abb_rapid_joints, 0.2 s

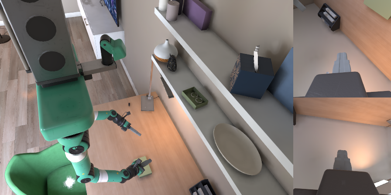R joints 8 -9 69 -90 26 -95, 373 -141 313, 83 34 -45, -31 94 14, 0. L joints 4 0 65 -109 41 -23, 384 75 314, 64 -58 -51, -14 57 -81, 0. Torso joints 626. Base. Camera 57 -735 1624, 28 63 -73, 93 -38 4
T_ROB_R: MoveAbsJ [7.8,-8.9,69.1,-90.1,26.5,-95.4], vmax, fine, tool0;
T_ROB_R: g_MoveTo 0.0;
T_ROB_L: MoveAbsJ [4.0,-0.5,65.3,-108.7,41.0,-23.2], vmax, fine, tool0;
T_ROB_L: g_MoveTo 0.0;
Set_torso [626.2];
Set_base [0.0,0.0,0.0];

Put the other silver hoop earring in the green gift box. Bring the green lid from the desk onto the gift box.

T_ROB_R: MoveAbsJ [7.8,-8.6,68.1,-88.6,26.5,-97.0], vmax, fine, tool0;
T_ROB_R: g_MoveTo 2.1;
T_ROB_L: MoveAbsJ [4.0,-0.2,64.3,-107.9,40.7,-24.3], vmax, fine, tool0;
T_ROB_L: g_MoveTo 2.9;
Set_torso [606.5];
Set_base [0.0,0.2,0.0];
